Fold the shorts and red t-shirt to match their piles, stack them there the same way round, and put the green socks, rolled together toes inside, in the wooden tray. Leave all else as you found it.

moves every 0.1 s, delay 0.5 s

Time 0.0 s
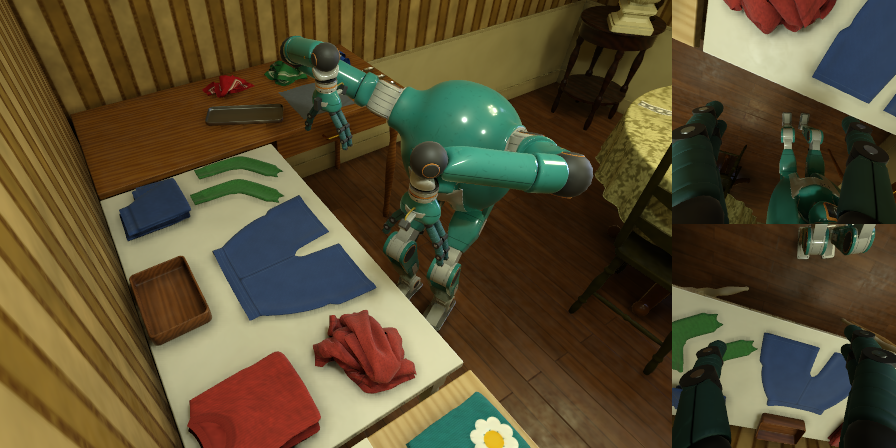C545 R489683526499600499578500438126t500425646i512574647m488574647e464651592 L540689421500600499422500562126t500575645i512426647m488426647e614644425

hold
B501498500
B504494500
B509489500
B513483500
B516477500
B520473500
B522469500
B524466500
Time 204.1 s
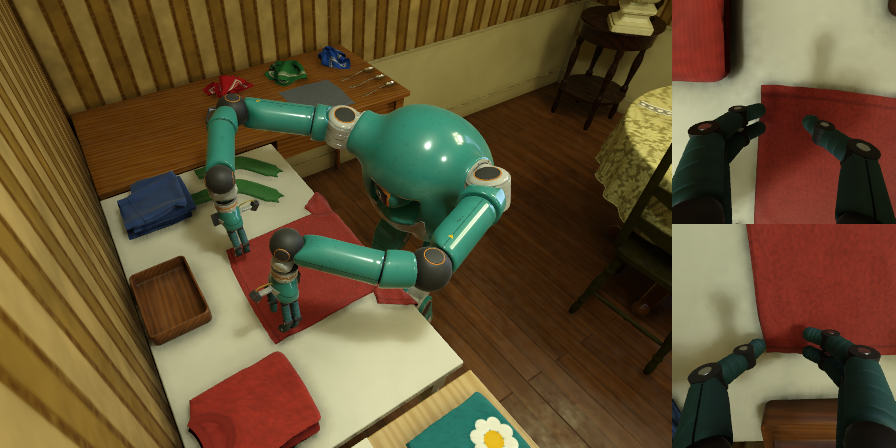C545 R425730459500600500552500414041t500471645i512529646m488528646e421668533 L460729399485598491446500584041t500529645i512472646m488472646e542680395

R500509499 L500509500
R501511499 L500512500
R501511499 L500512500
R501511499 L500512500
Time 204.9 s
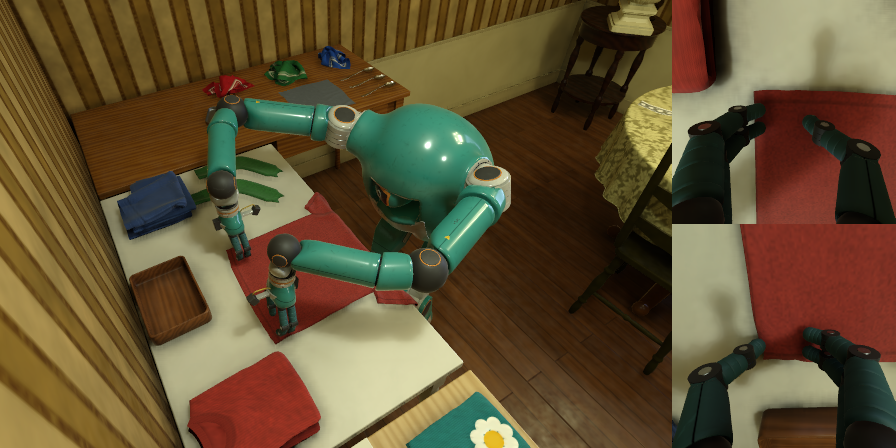C545 R425734459500600500552500414041t500471645i512529646m488528646e421669533 L459735399485598491448500585041t500529645i512472646m488472646e542682395

Rt500508498i500495499m500495499 Lt500495499i500504499m500504499
Ri500496500 Lt500492498i500506499m500507499
Rt500502500m500497500 Lt500493499
Rt500499501i500499501m500499501 L499501500t500497500i500503500m500503500
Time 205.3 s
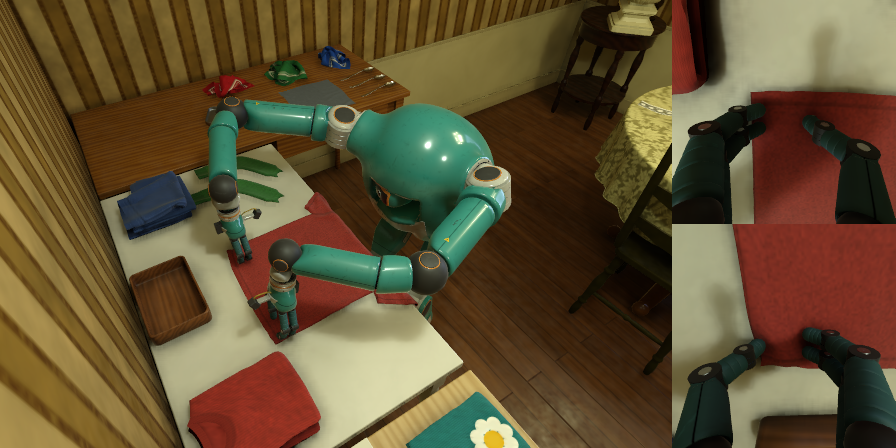C545 R425736458500600500552500414039t500471645i512528646m488528646e421670533 L459737399485598491448500585041t500529645i512472646m488472646e542684395

hold
Lt500501501
Rt500499501 Lt500501501i500500501m500500501
Lt500501501
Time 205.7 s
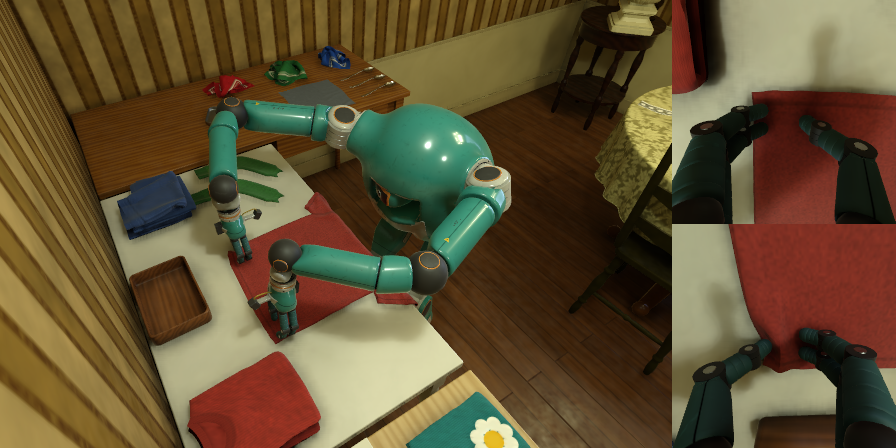C545 R426737458500600499552499415028t500478643i512524645m488523645e421670533 L459737399485598491448500585029t500523644i512477645m488477645e542684395

R498502501t500499501
R495502499 L496501498
R491503497 L492501495
R487503494 L489501493
R485503492 L488501492
R484503491 L487501491
R484503491 L486501491
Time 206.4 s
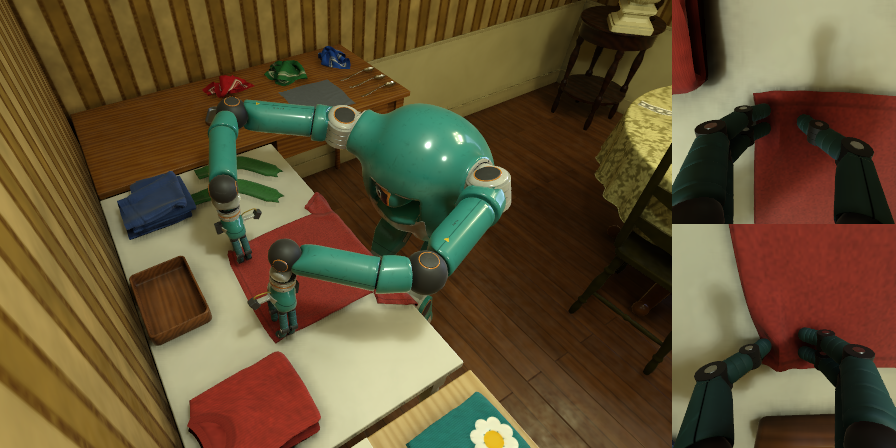C545 R425736458500600500552500415029t500477645i512523646m488523646e421670532 L459737399485598491448500585029t500523645i512477646m488478646e542684395

R484503491 L486501491
R484503491 L486501492
R483503491e501501490 L486501491
R484503492e501500490 L487501492
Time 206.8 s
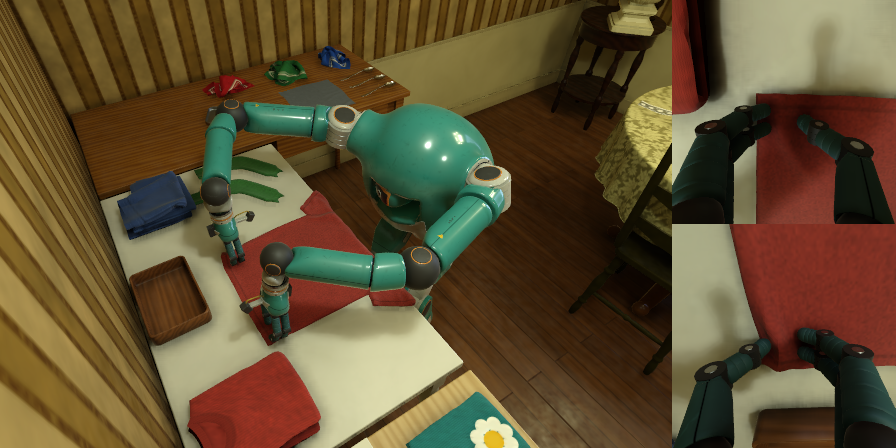C545 R420736455500600500552500415029t500477645i512523646m488522646e421671529 L454737396486599491448500585028t500523645i512478646m488478646e537683399

R488503493 L490501493
R491503495 L492501495
hold
hold
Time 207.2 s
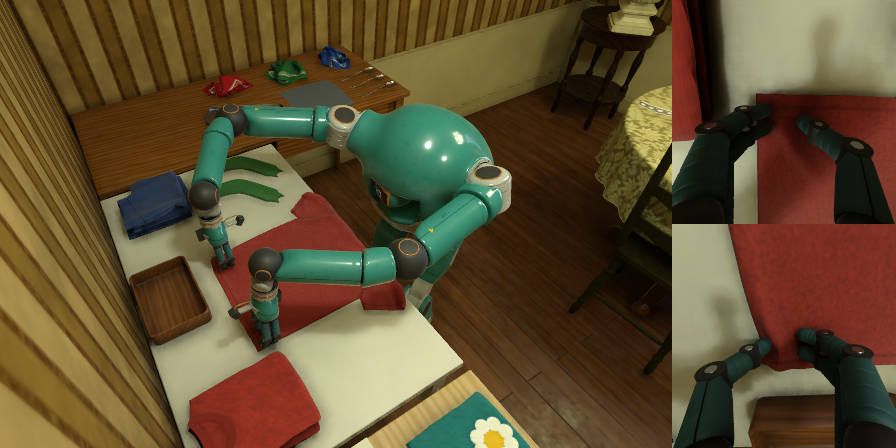C545 R413736451500600500552500415029t500477645i512523646m488522646e421672525 L448737392486599491448500585028t500523645i512478646m488478646e531683405

hold
hold
hold
hold
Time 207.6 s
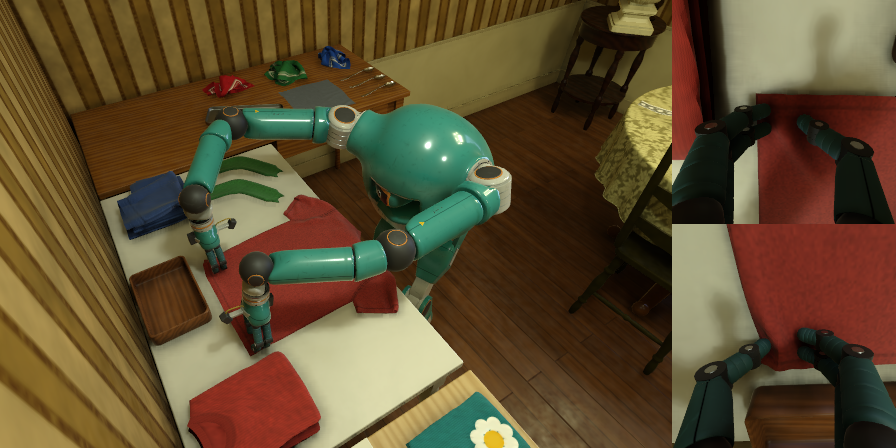C545 R410736449500600500552500415029t500477645i512522646m488522646e421672523 L445737390486599491448500585028t500523645i512478646m488478646e527682410

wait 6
R494503498 L494501497
R490503496 L490501495500500501500
R489503495 L488500495
R490503495 L491500494e478494539
R493503497 Le485496527
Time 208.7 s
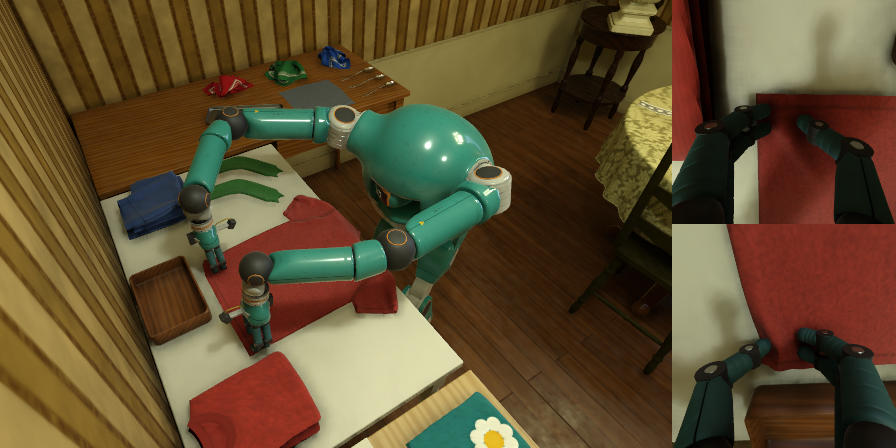C545 R410736449500600500552500415029t500477645i512522646m488522646e421672523 L445737390486599491448500585028t500523645i512478646m488479646e527682410

hold
hold
hold
hold
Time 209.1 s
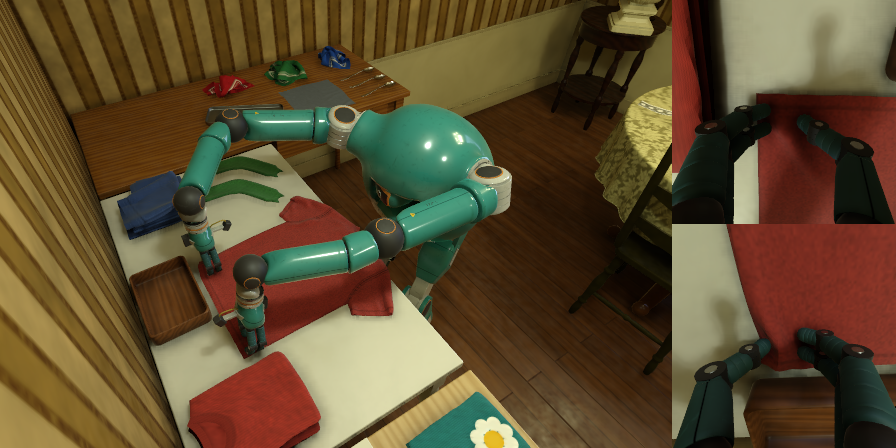C545 R406736447500600500552500415029t500477645i512522646m488522646e422673520 L442738389485599491448500585028t500523645i512478646m488479646e519681422

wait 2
R500492500t500503499i500498500m500498500 L501490500t500497500i500502500m500502500e502494494
R502481500t500507498i500495499m500495499 L502479500t500494498i500505499m500504499e508486485
R505475498499500501500t500512496i500491498m500491498 L508475499501500499500t500500501i500500501m500500501
R507477497499500502500m500492498 L516479500t500502501i500499501
R508480497499500502500t500494502i500503501m500503501 L520481500501500499500m500498501
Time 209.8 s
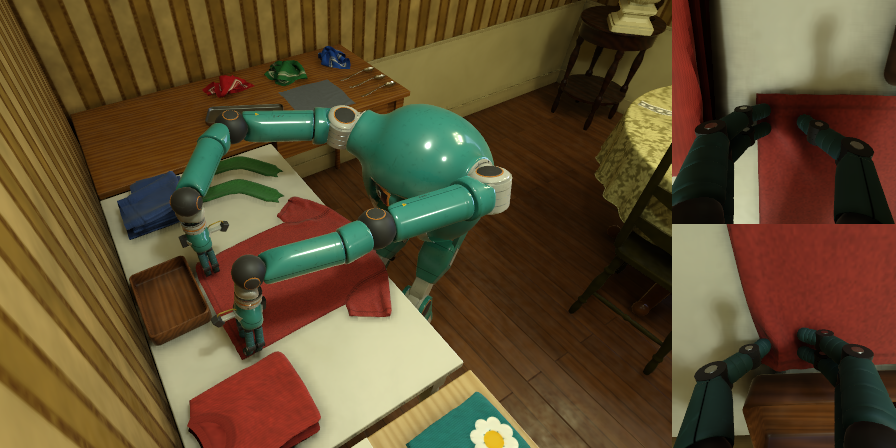C545 R405736447500600500552500415029t500477645i512522646m488522646e422673520 L441737388485598491448500585029t500523645i512478646m488478646e518681424

R509484494498500503500i500506502m500506502 L528485499501500498500i500499500m500499500
R510488491498500503500t500491503 L534489500502500497500
R508493493 L526494500
L510499501
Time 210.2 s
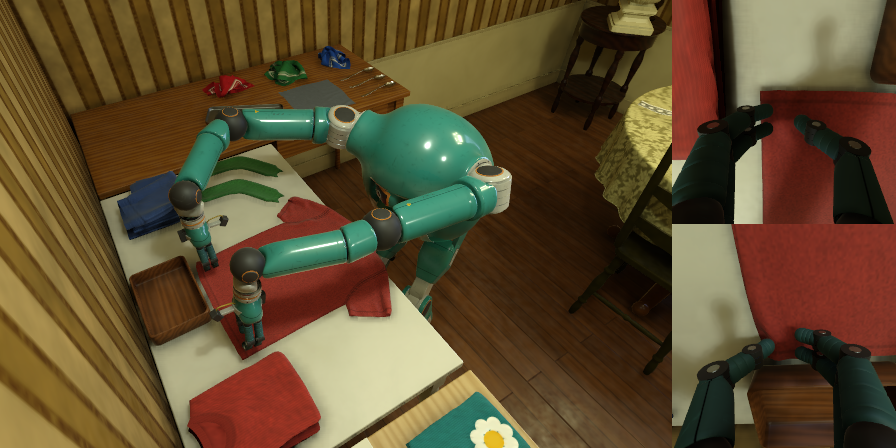C545 R407729446499600499552500415014t500485643i512517645m488517645e422670520 L444729388486599491448500585024t500521645i512480647m488480646e525674414

hold
hold
R500500500
hold
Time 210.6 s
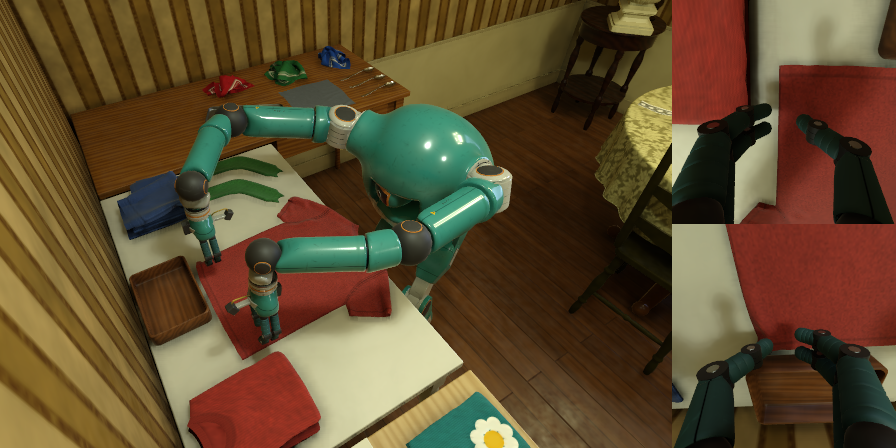C545 R411722443495600497552500415026t500478645i512521646m488521646e423668519 L456723387488599492448500585027t500523646i512478647m488478647e538669400

R502500497t500498500i500502500m500502500 L505500502t500502500i500499500m500499500
R505500491499500501500 L515500506501500499500
R510500484499500502500t500499500 L526500508501500498500t500501500
R514500478499500502500 L534501512502500497500
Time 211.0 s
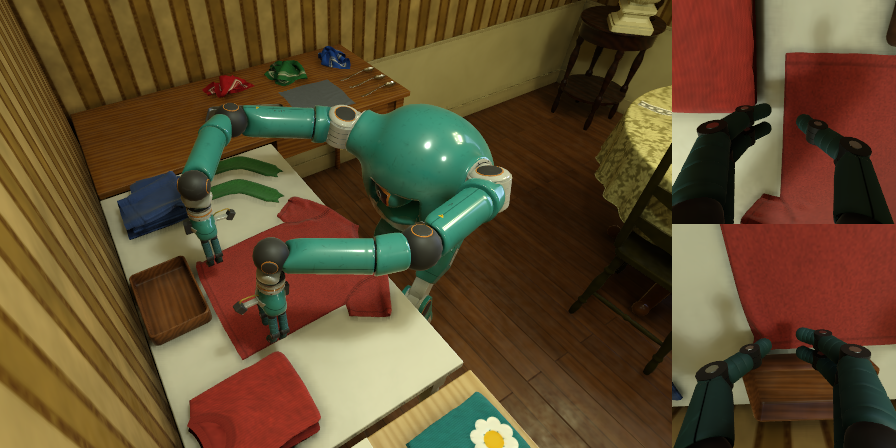C545 R411722443495600497552500414026t500477645i512521647m488521646e423668519 L457723388489599493448500585027t500523646i512478647m488478647e538669400

R515500475499500502500 L539501514502500496500
R516500473498500503500 L540501514503500496500
R516500472498500503500 L539501515503500496500
R517500470498500503500 L539501515503500496500
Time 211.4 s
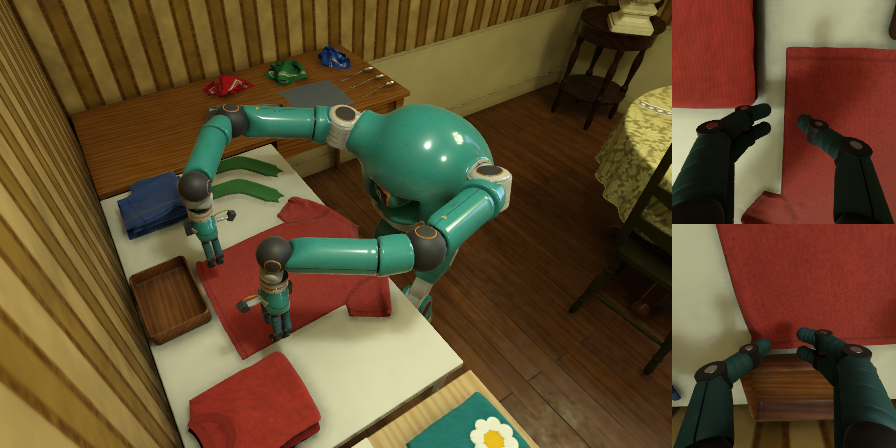C545 R412722441494600496552500414029t500476645i512523647m488522646e423668516 L461723390489599494448500585030t500524646i512477647m488478647e544668395

R518501469498500503500e512498472 L539501514503500496500
R520501467498500503500e515496469 L539501515503500496500
R520501465498500503500 L538502515
R520503464498500503500 L537504514
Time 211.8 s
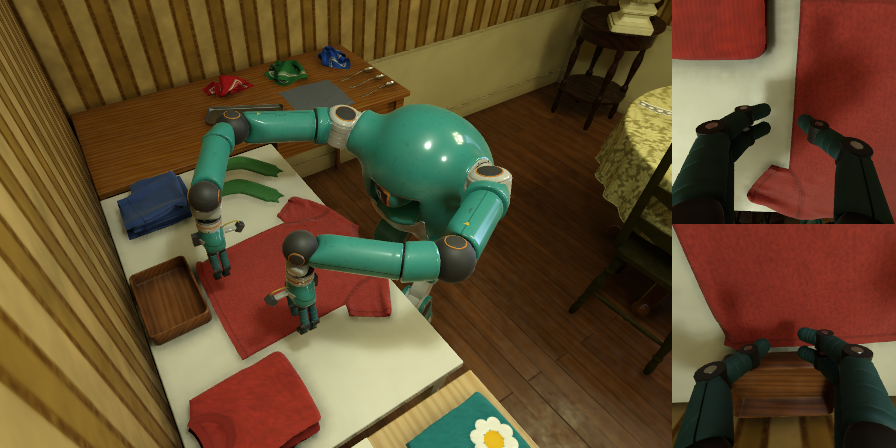C545 R419722430491599494552500414030t500476645i512523647m488523646e426669506 L478723395494600496448500585030t500524646i512477647m488477647e557667387

R520505464498500503500 L534506514501500499500e528497494
R521508464498500503500 L532507513e524498496
R520510464498500503500 L530508512e523498497
R520512464498499502500 L529510511e522503497
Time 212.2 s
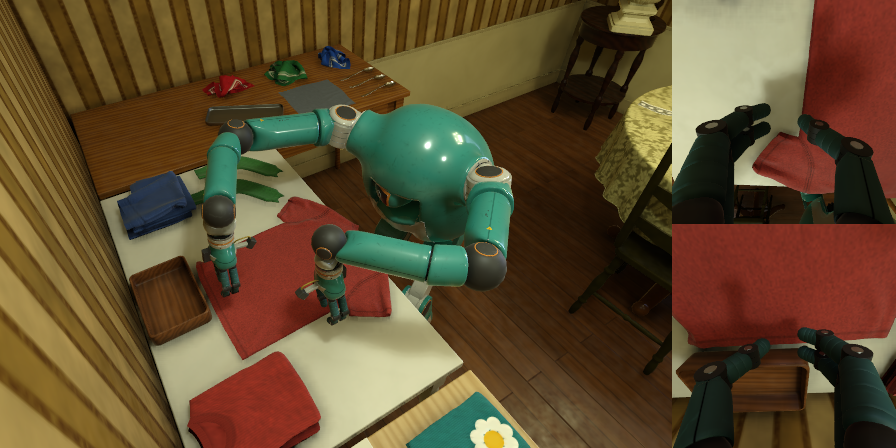C545 R427722416486599492552500414030t500476645i512523647m488523646e432668493 L495724402499600499448500585030t500524646i512477647m488477647e570666383

R517510468498499502500 L523509509e517503498
R513509476498500502500 L517508507e512502499
R508505485 L510504505
hold
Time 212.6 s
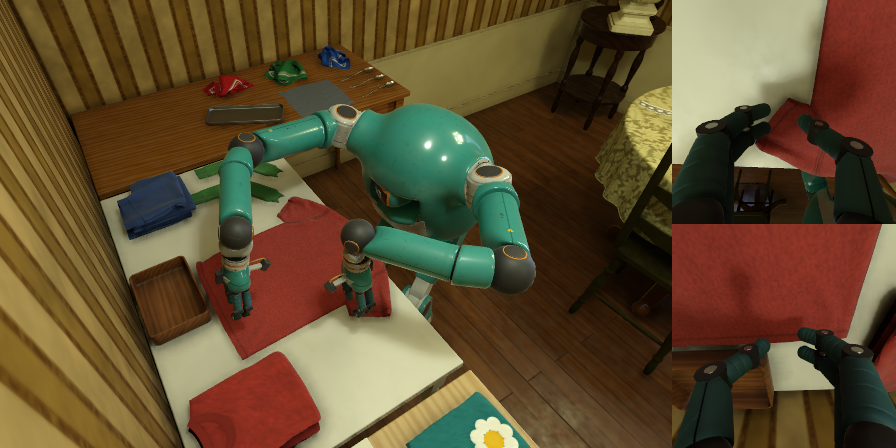C545 R436725400482598490551500414030t500476645i512523647m488523646e443670479 L510726407499600500448500585030t500524646i512477647m488477647e581665381

hold
R500500500
hold
R500503499 L500503500
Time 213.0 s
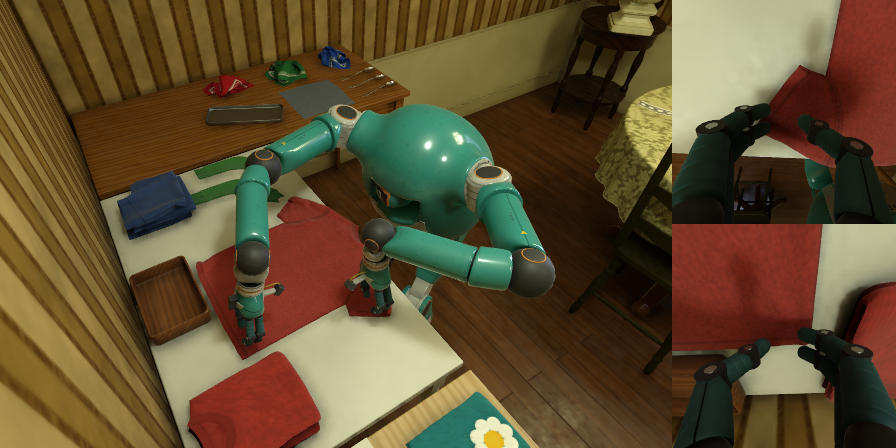C545 R442729388480597488552500415030t500476645i512523647m488523646e452674469 L519730411500600500448500585030t500524646i512477647m488477647e587666380

R499507499500500498500 L500508500
R499510499500500496500 L500512499
R499512498499500496500 L500513499
R499512498499499496500 L501512500
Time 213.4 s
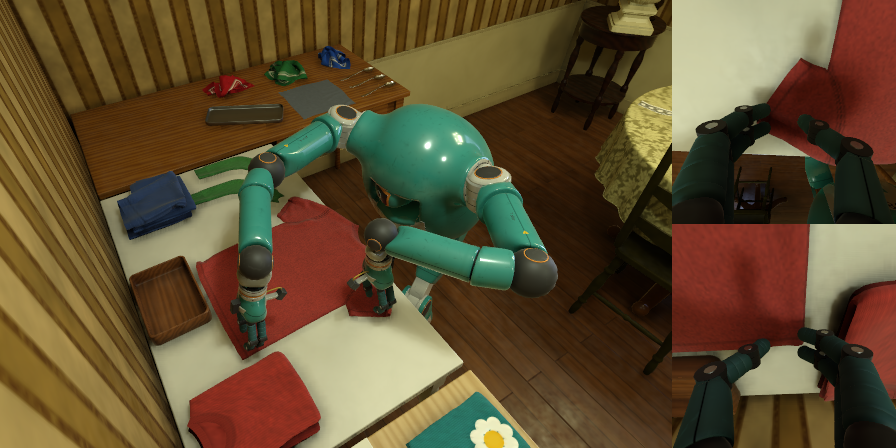C545 R443729387480597487552500415030t500476645i512523647m488523646e452674469 L519730411500600500448500585030t500524646i512477647m488477647e587666380

R499511499499499496500 L501512500
R499508499499500497500 L500510500
L500505500
hold
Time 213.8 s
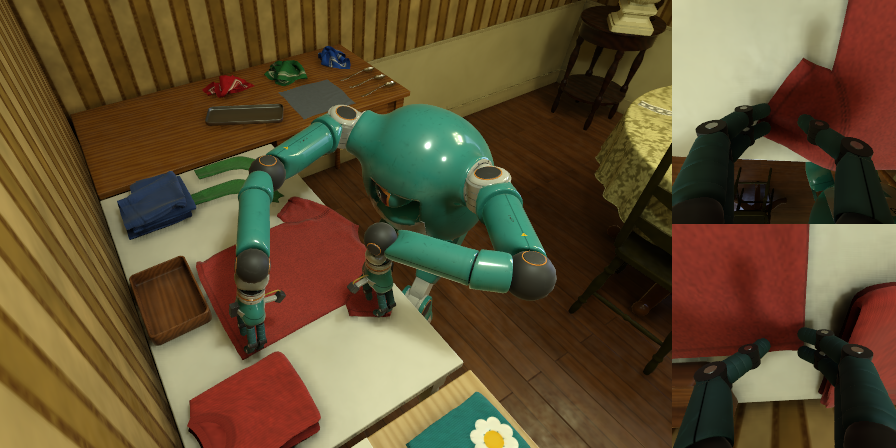C545 R442733386484598487552497415030t500476645i512523647m488523646e452676469 L519734411500600500448500585030t500524646i512477647m488477647e587668380

hold
R499503500t500504500i500495500m500496500 L499503500t500495500i500505500m500505500
R499503501501500500500 L499503501
R498503502i500495500m500496500 L499503502t500495500i500505500
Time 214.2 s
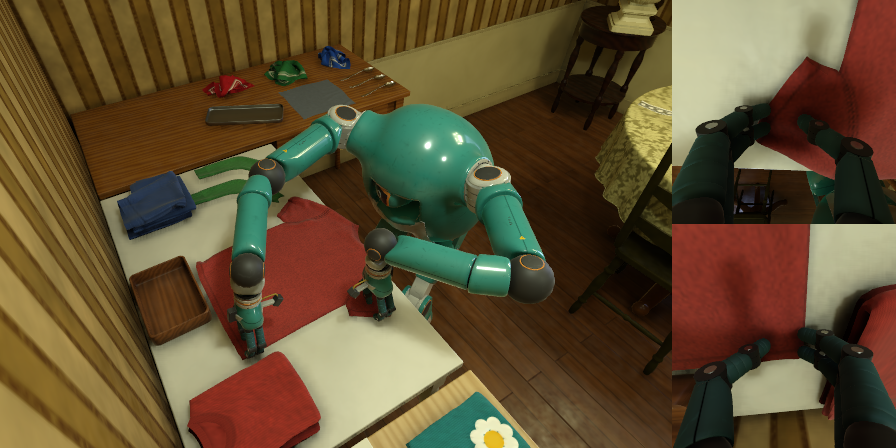C545 R442736386488598486552494415030t500476645i512523647m488523646e452679469 L519737411500600500448500585030t500524646i512477647m488477646e587670379

Rt500504500i500495500m500496500 L499503501t500495500i500505500m500504500
R498502502t500504500i500495500m500496500 L499503501t500495500i500505500m500504500
Ri500495500m500496500 L499503501t500495500i500505500m500504500
R498503502t500504500i500495500m500496500 L499503501t500495500i500505500m500504500
R498503502501500501500t500504500i500495500m500496500 L499503501t500495500i500505500m500504500
R498503503i500495500m500496500 L499503501t500495500i500505500m500504501
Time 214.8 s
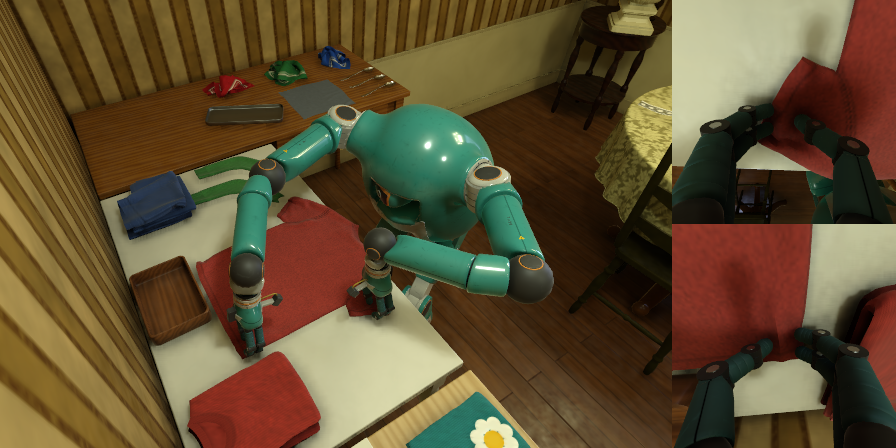C545 R442736386488598486552495415022t500480645i512519647m488519646e452679469 L519737412499600500448500585020t500519645i512482647m488482646e586670379

Rt500504500i500495500m500495500 L499503501t500495500i500505500m500504501
R498503502t500504500i500495500m500495500 L499503501t500496500i500505500m500504500
R497503503t500504500i500495500m500495500 L499503501t500495500i500505500m500505500
R497503503502500501500t500504500i500495500m500495500 L499503501t500495500i500506500m500505500
